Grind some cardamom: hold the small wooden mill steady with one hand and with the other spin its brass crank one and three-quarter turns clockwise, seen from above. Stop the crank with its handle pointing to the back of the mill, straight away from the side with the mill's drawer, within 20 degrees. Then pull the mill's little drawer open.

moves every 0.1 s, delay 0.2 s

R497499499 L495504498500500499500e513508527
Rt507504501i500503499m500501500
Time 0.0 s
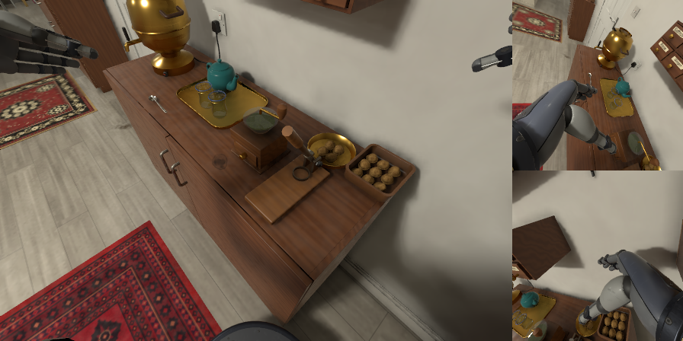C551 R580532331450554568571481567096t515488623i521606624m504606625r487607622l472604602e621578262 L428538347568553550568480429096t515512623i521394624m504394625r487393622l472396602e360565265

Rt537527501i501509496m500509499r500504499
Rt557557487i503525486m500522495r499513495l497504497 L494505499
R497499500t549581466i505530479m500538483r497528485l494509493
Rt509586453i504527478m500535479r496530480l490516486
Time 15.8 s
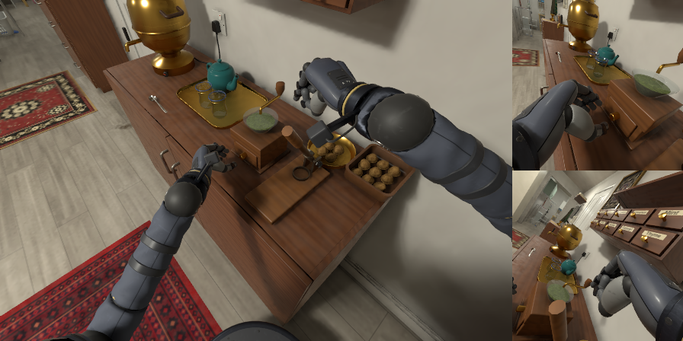C551 R519568356472575560469433568000t521544581i517546624m506544574r490540566l478539560e605582283 L478621362559560554560513421033t515477624i521429625m504430625r488429622l472427609e424632252

L507508507494493496500e516496524
L504505504e513496518
hold
hold
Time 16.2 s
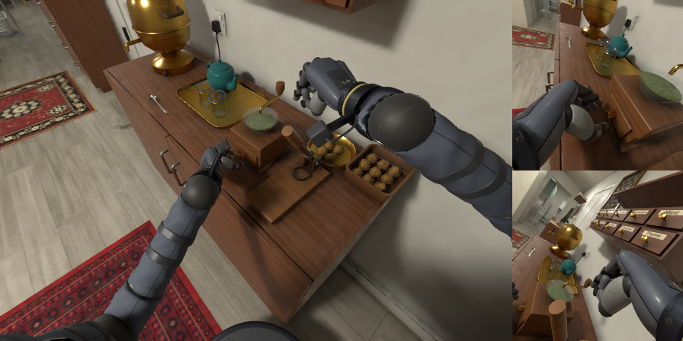C551 R519568356472575560469433568000t521544581i517546624m506544574r490540566l478539560e605582283 L481624365557561555569500428033t515477624i521429625m504430625r488429622l472427609e427631258

hold
hold
hold
hold
R497501498
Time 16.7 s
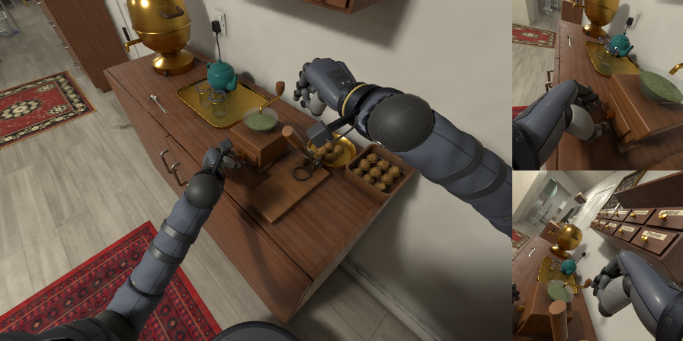C551 R519568356472575560469433568000t521544581i517546624m506544574r490540566l478539560e605582283 L482625365557561555569500428033t515477624i521429625m504430625r488429622l472427609e427631258

hold
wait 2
L502505504499500500500e508497516
L506508508e505494523
L507506509e506493524
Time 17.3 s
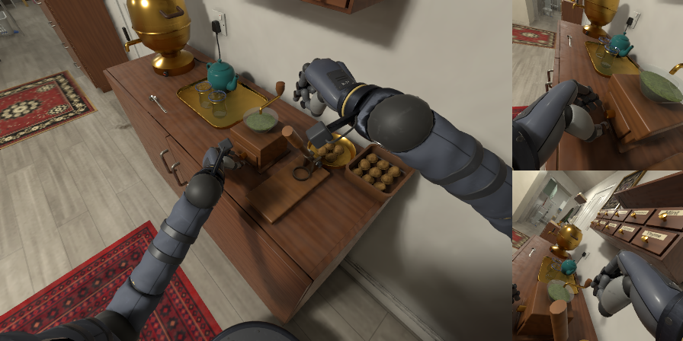C551 R519568356472575560469433568000t521544581i517546624m506544574r490540566l478539560e605582283 L482625365557561555569500428033t515477624i521429625m504430625r488429622l472427609e426630259

L506504507e509494520
L503502504e511496515
Le511498510
hold
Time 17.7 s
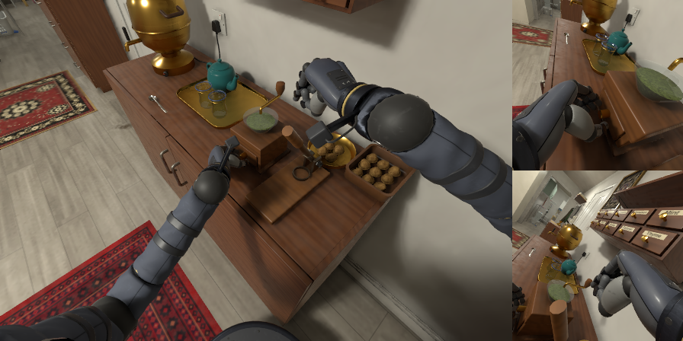C551 R519568356472575560469433568000t521544581i517546624m506544574r490540566l478539560e605582283 L485627369557562554569500428033t515477624i521429625m504430625r488429622l472427609e425628264

Lt500497500i500503500m500503500r500504500l500505500
Lt500496500i500504500m500504500r500505500
Lm500504500r500505500l500505500
Lt500497500i500504500m500504500r500505500l500505500
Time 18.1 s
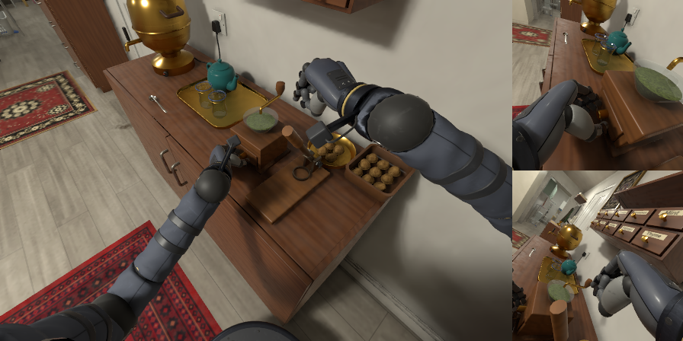C551 R519568356472575560469433568000t521544581i517546624m506544574r490540566l478539560e605582283 L485627369557562554569500428028t515474624i521431625m504432625r488432622l472430609e425628264

Lt500497500i500504500m500504500r500505500l500505500
Lt500497500i500504500m500504500r500505500l500505500
Lt500497500i500504500m500504500r500505500l500505500
Lt500496500i500504500m500504500r500505500l500505500
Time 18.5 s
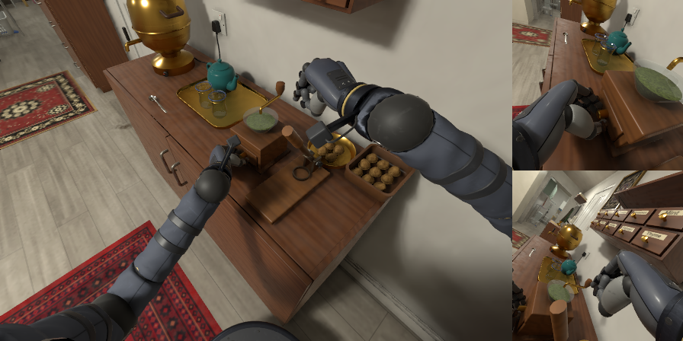C551 R519568356472575560469433568000t521544581i517546624m506544574r490540566l478539560e605582283 L485627369557562554569500428020t515471624i521436625m504437625r488438622l472436609e425628265

Lt500496500i500504500m500504500
Lt500501500i500504500m500504500
Lt500496499i500501500m500499500r500502500l501501500
R498501499 Lt501488496i500505498m500501499
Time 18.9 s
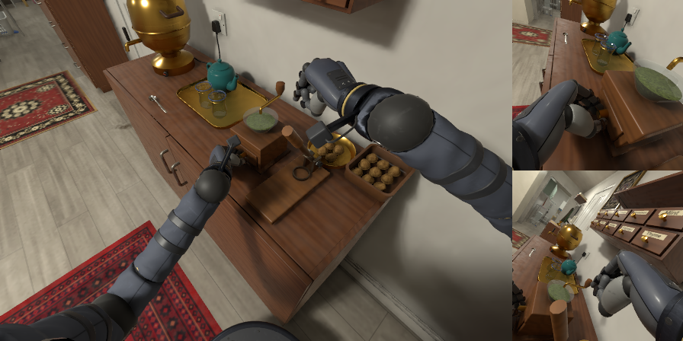C551 R519568356472575560469433568000t521544581i517546624m506544574r490540566l478539560e605582283 L485627369557562554569500428014t515470625i521440626m504442625r488443622l472441609e425628265

Lt502480494i500508497m500502499
Lt502480493i500509496m500503498
L497501499i499511497m500503499r500501500l500501500
L494501497i499512496m500503499l500502500e504498508
L490500493e497497506
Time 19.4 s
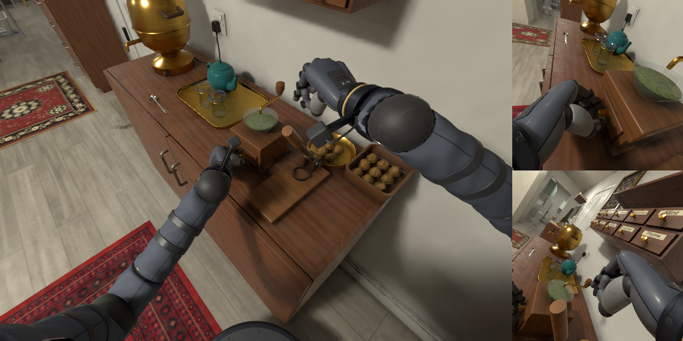C551 R519568356472575560469433568000t521544581i517546624m506544574r490540566l478539560e605582283 L485627369557562554569500428011t515467624i521439625m504443624r488445622l473442609e425628264

L486501489e495498501
L483501486e496500497
L482501485e496501495
L482501485e496501495
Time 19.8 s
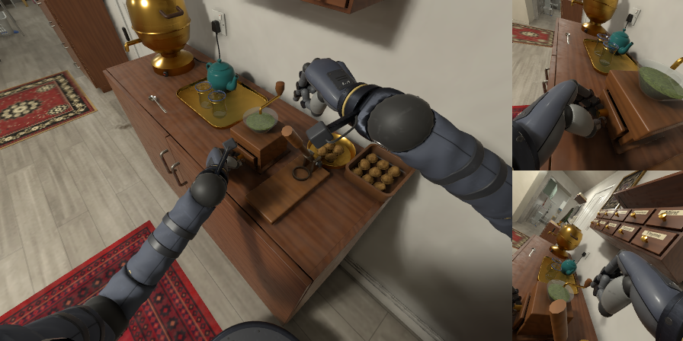C551 R519568356472575560469433568000t521544581i517546624m506544574r490540566l478539560e605582283 L482627366557562554569500428011t515466624i521439625m504444624r488445622l473444609e418628261

L483501487e498500496
L485501488e499500498
L488501490e502500501
L490501493e505501503
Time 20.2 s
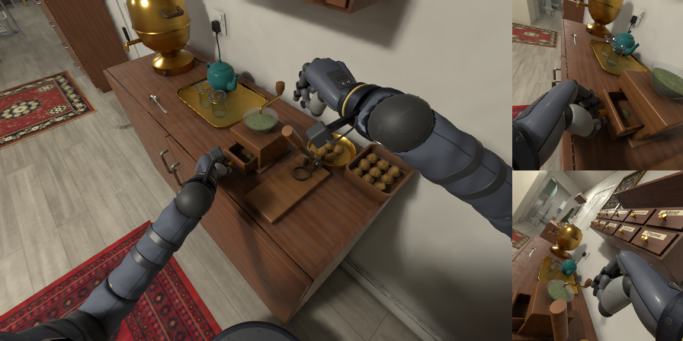C551 R519568356472575560469433568000t521544581i517546624m506544574r490540566l478539560e605582283 L476627360557562554569500428011t515467624i521439625m504444624r488445622l473444609e412628256

Le508501506
hold
hold
Lt501486496i499509497m500502499
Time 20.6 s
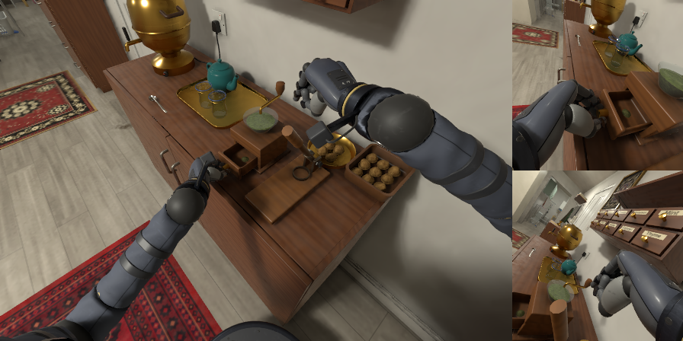C551 R519568356472575560469433568000t521544581i517546624m506544574r490540566l478539560e605582283 L473627358557562554569500428011t515467624i521439625m504444624r488445622l473444609e410628254

Lt500495499i500503499m500501500
Lt500501500i500499500m500499500r500499500l500499500
L498501499t500502500i500498500m500498500r500497500l500497500
Lt500503500i500497500m500496500r500496500l500496500
Li500497500
Li500499500
Lm500497500r500494500l500493500
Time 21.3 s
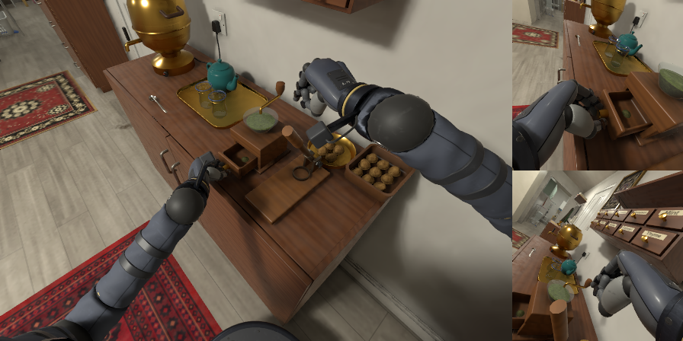C551 R519568356472575560469433568000t521544581i517546624m506544574r490540566l478539560e605582283 L473627358557562554569500428017t515470624i521437625m504441624r488442622l473441609e410628254

L498501499t500503500i500497500m500493501r500491500l500491500
L496501497t500505500i500494500m500491501r500490500l500491500
L494500495t500503500i500496500m500495501r500495500
L491496491t500507500i500493500m500492500r500492500l500492500
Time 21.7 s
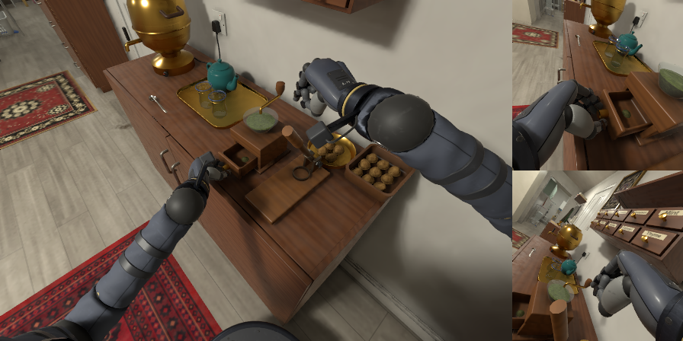C551 R519568356472575560469433568000t521544581i517546624m506544574r490540566l478539560e605582283 L473627358557562554569500428023t515472624i521434625m504435625r488435622l473433609e410628254

L488491489t500504500i500497500m500497500r500496500l500496500
L486482488t500509500i500492500m500492500r500492500l500491500
L486475488t500503500i500497500m500497500r500497500l500497500e500497512
L488475489t500506500i500494500m500494500r500494500l500494500e502497516
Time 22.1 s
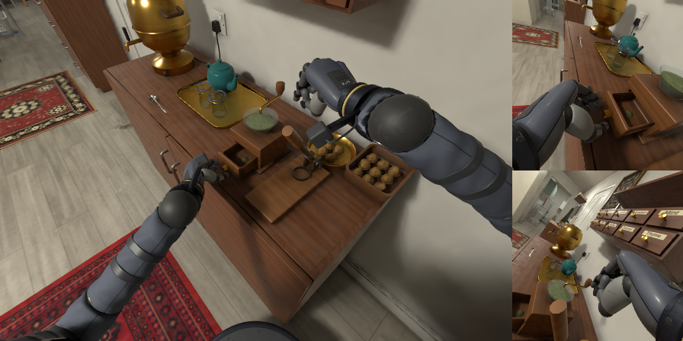C551 R519568356472575560469433568000t521544581i517546624m506544574r490540566l478539560e605582283 L469623354557562554569500428036t515479624i521428625m504428625r488427622l473425609e406627251

L490477492t500503500i500497500m500497500r500497500l500497500e506499518
L492482494t500504500i500496500m500496500r500496500l500496500e510500518
L493486496e510500517
L495494497
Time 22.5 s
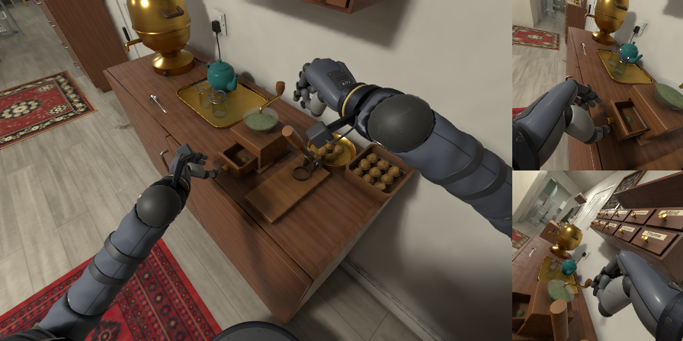C551 R519568356472575560469433568000t521544581i517546624m506544574r490540566l478539560e605582283 L465612350557562554569500428049t515485624i521421625m504421625r488421622l472419609e403625253

L497499499
hold
hold
hold
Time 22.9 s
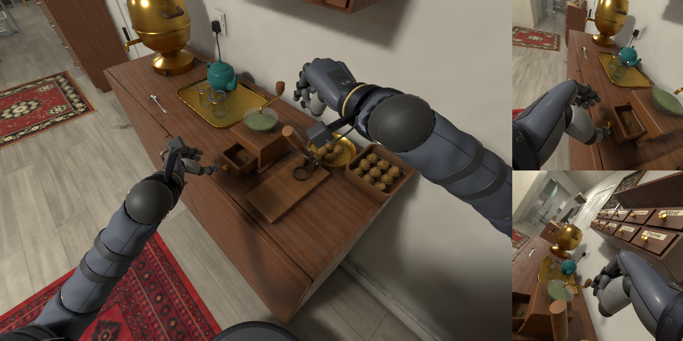C551 R519568356472575560469433568000t521544581i517546624m506544574r490540566l478539560e605582283 L464609349557562554569500428052t515486624i521420625m504420625r488419622l472417609e403625254

hold
hold
hold
hold
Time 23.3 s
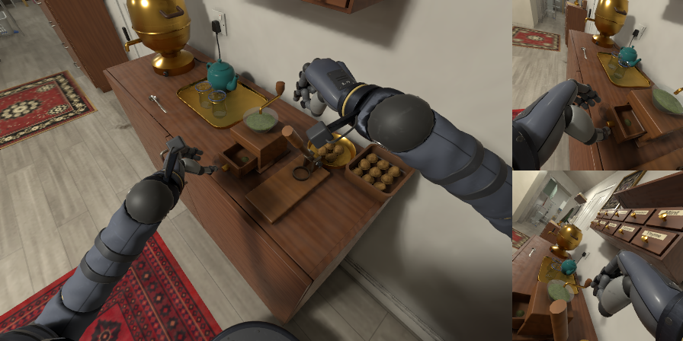C551 R519568356472575560469433568000t521544581i517546624m506544574r490540566l478539560e605582283 L464609349557562554569500428052t515486624i521420625m504420625r488419622l472417609e403625254

hold
hold
hold
hold
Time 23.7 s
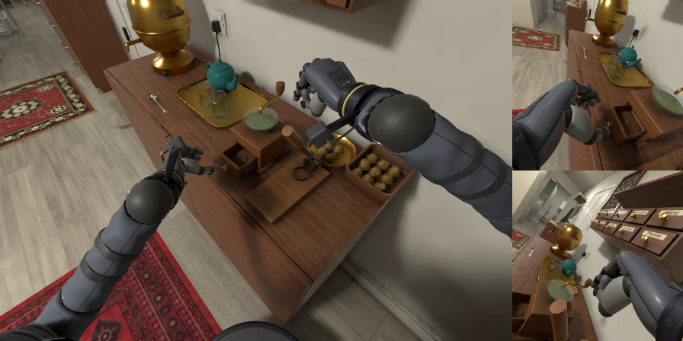C551 R519568356472575560469433568000t521544581i517546624m506544574r490540566l478539560e605582283 L464609349557562554569500428052t515486624i521420625m504420625r488419622l472417609e403625254

done
